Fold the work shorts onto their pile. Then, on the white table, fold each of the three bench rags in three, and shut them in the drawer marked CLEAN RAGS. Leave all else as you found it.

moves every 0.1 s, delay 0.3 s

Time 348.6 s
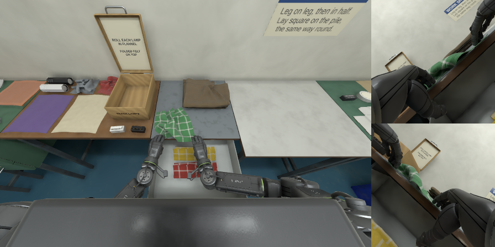C556 R511654318487574566485433573074t512496605i518583605m503583605r489583602l477583588e590611257 L468652321513570570486571431050t513492604i518430605m503429606r490430602l477428592e417616217 E500556

Rt500503500i500496500m500496500r500497500l500498501 Lt500496501i500505500r500503500l500501500
R499497500501501500500t500505500i500494500m500494500r500494500l500496502 Lt500494500i500506500m500501500r500505500l500503500
R499494501502501501500 L500500499i500505500m501500500r500505500
R499493503503501501500t500504500i500494500m500494500r500494500l500496502 L500499499499499500500t500496500i500501500r500505500l500503499
R498494506504501501500t500504500i500494500m500495500r500494500l500496502 L500498500t500496500r500505500l500503499
R498495508505501501500t500504500i500494500m500495500r500494500l500496501 L500495502500500499500t500496500r500505500l500504500
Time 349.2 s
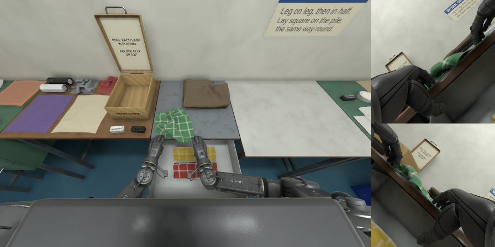C556 R511654318487574566486432572066t512500605i518579605m503580605r489578602l477580590e589611257 L468652321513570570486571431044t513487604i518431605m503430605r490434602l477431592e417616217 E500556

R498496509506501501500t500504500i500494500m500495500r500495500l500495501 L500493503501500499500r500506500l500506500
R498496509506501501500t500504500i500494500m500495500r500495500l500496500 L500492506503500499500t500497500r500506500l500506500
R498496509505501501500t500504500i500494500m500495500r500495500l500498499 L501493508503499499500t500497500r500506500l500505500
R498496508505501501500t500504500i500495500m500495500r500495500 L501494508503498500500r500506500l500505500
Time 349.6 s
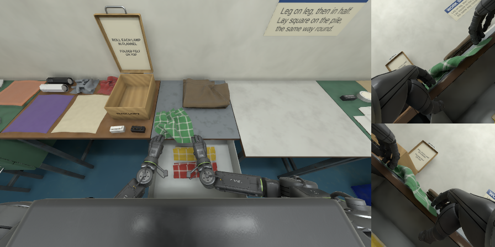C556 R510652321487570570487429569055t513504605i518571605m503573605r490571602l477573592e588611257 L468651322513571570487571431039t513483604i518432605m504430605r490439603l477436592e418616216 E500556

R498496507504501501500t500504500i500495500m500495500r500495500 L501496508503498500500t500497500r500506500l500505500
R498496505504501501500t500504500i500495500m500495500r500495500l499498499 L501496505503498500500t500497500r500506500l500505500
R498497504504501501500t500504500i500496500m500495500r500495500l500495500 L500497503t500497500r500506499l500505500
R499497502t500505500i500496500m500495500r500495500l500494500 L500497501502499499500t500497500r500506499l500505500
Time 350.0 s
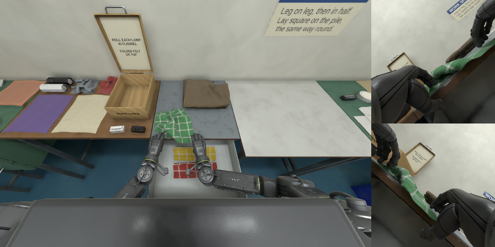C556 R510651324487566574489425565044t513509605i518565605m503567605r490565602l477570592e587612258 L468649324512568572489573433037t513480604i518432605m504430605r490446603l477443592e419617218 E500556

R499497501503501500500t500505500i500496500m500495500r500495500l500494500 L500497500502499499500t500497500r500506500l500505500
R499497500502502500500t500505500i500496500m500495500r500495500l500495500 Lt500497500l500505500
R499497500t500505500i500496500m500495500r500495500l500495500 L500497498501499500500t499497500r500505500l500505500
R500497499t500505500i500496500m500495500r500495500l500495500e497504494 Lt499497500r500506500l500505500
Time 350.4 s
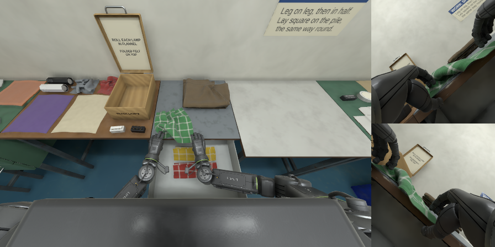C556 R509650325487563576490423562033t513514605i518559605m503561605r490559602l477564592e586613258 L468648325512566574490575434033t513477604i518432605m504430605r490454602l477449592e419617218 E500556

R500497499501501500500t500505500i500496500m500495500r500495500l500495500e498504491 L500497497t500497500r500506500l500505500
R500497499t500505500i500496500m500495500r500495500l500495500 Lt500497500l500505500
R500497499t500505500i500496500m500495500r500495500l500495500 Lt500497500l500505500
R500497499t500505500i500496500m500495500r500495500l500495500 Lt500497500l500504500
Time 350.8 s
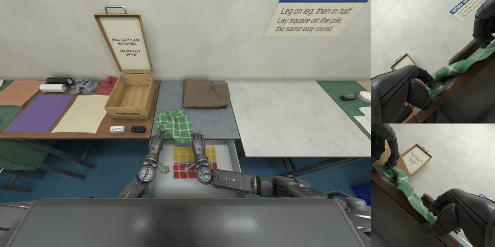C556 R509649325488563577491422562022t513520605i518554605m503555605r490553602l477558592e585613257 L468648325511566574490575435030t512473604i518432605m504430605r489460603l477455592e419617218 E500556

Rt500506500i500496500m500495500r500495500l500495500 Lt500496500
R500498498t500506500i500495500m500495500r500495500l500495500
R501498497t500506500i500495500m500495500r500495500l500495500 Lt500496500
R501497497t500506500i500495500m500495500r500495500l500495500 Lt500496500
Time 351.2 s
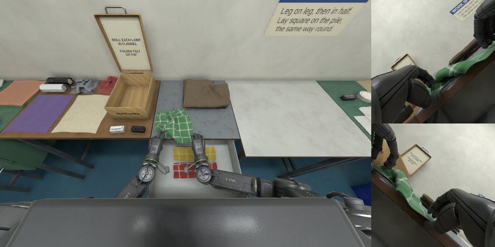C556 R509648325489562578491422561011t513526605i518550605m503549605r490547602l477551592e585614256 L468647325511566574491575435026t513470604i518432605m504430605r490462602l477460592e419617218 E500556

R501498497t500506500i500495500m500495500r500495500l500495500 Lt500496500
Rt500506500i500495500m500494500r500495500l500495500 Lt500496500
R500499498t500507499i500494498m500494499r500497500l500495500 Lt500496500
Rt500509499m500497499 Lt500496500
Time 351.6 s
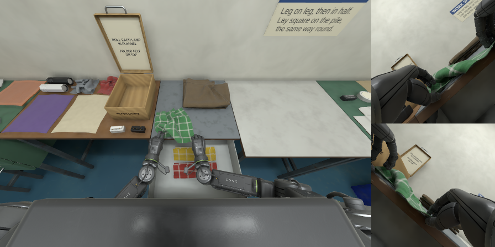C556 R509647325489562578491422561000t513532605i518545606m503544606r489541602l476545592e585614256 L468647325511566574491575435022t513465604i518432605m504430605r490462602l477460592e419617218 E500556

Rt501511497m501495498 Li500502500m499501500r499489501l498493501
Rt502518494i499493497m501493496 Lt501493497i500505500m500503500r500475500l499478500
Rt503524492i498490496m501490496 Lt501487494i500510499m500506499r500478499l500478500
Lt501488495r501488499l502485499
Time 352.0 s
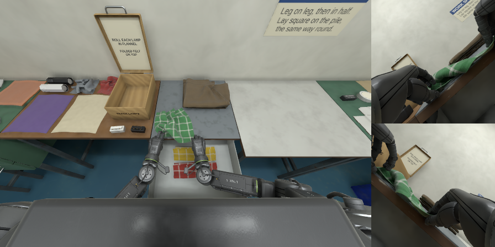C556 R509647324489562578491422561000t512532606i518541605m503543607r489538602l476541592e585614255 L468647325511566574491575435017t513461605i518432605m504430605r489460603l477459592e419617218 E500556

Lt500493498i500505500
Lt500499500i500501500m500501500
Rt503522492 Lt500503502i500499501m500499501
L501500500t500501501i500501500m500501501r500502500l500502500
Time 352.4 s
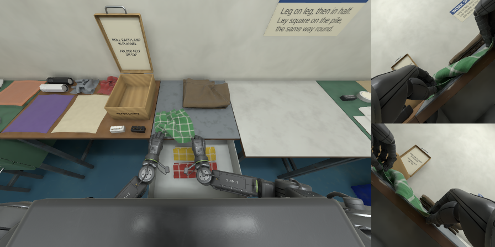C556 R509647324489562578491421561000t511534606i518542605m501541607r489538602l476540592e585614256 L468647325511566574491575435000t514451601i518440605m504436604r490440602l477438592e419617218 E500556

hold
hold
Li500502500m500501500r500501500l500502500
hold
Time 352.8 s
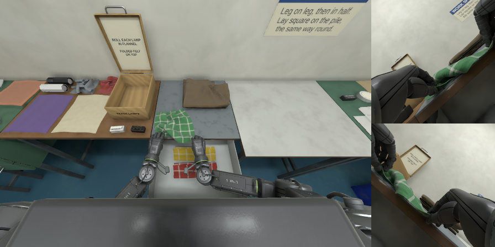C556 R509647324489562578491421561000t511534606i518542605m501541607r489538602l476540592e585614255 L468647325511566574491575435002t513452602i518440605m504437605r490442602l477439592e419617218 E500556

Lm500501500
Lr500501500
hold
R501499500 L500498499
R502496500499500500500 L500496499499500500500
R503492501498501500500 L500493500
R504487502497501500500 L500489500498499501500
R505484502496502500500 L500486500497499501500
R506482503495502500500 L500484501496499501500
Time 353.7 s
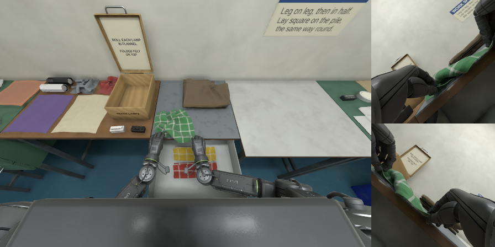C556 R510647324489562577491422562000t511534606i518542605m502540607r489538602l476540592e586613255 L468647325511566574491575434001t513453602i518441605m504438605r490443602l477441592e420617217 E500556

R507482504495502500500 L501484501496499500500
R508482504494502499500 L501484502496499500500
R509483504494502499500 L502484503496499500500e494500508
R510483505493502499500 L502483503495499501500
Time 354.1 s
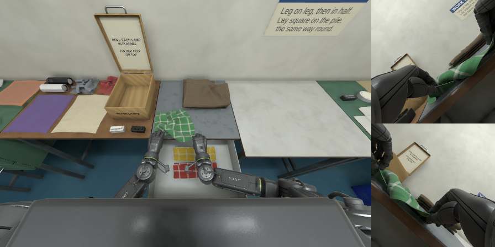C556 R511642325490566574492425566000t511534606i518542605m502540607r489538602l476540592e588612256 L468643325510569572491573432001t513453602i518441605m504438605r490443602l477441592e420617217 E500556

R509485504494502499500 L502485503495499501500
R508488504495501500500 L502488502
R506492502497501500500 L502492501497500501500
hold
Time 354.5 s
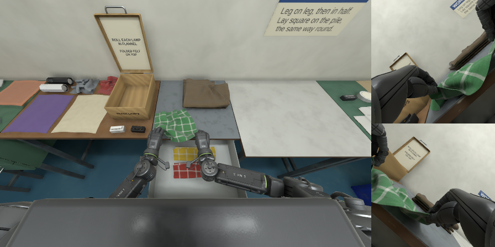C556 R514637327492571570493430571000t511534606i518542605m502540607r489538602l476540592e591610257 L469638326508572569491569428001t513453602i518441605m504438605r490443602l477441592e417617220 E500556

Ri499488495 L501498500499500500500
hold
hold
hold
